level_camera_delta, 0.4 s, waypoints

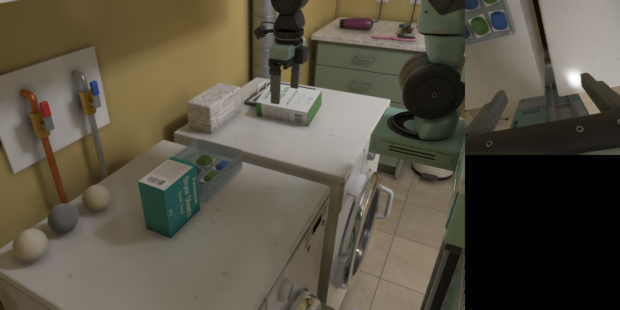R 123 367 928, -1 100 -1, 50 2 86, 110. Camera 591, -1 51 86, 100 3 0

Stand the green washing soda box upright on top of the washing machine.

R549461639480504517500
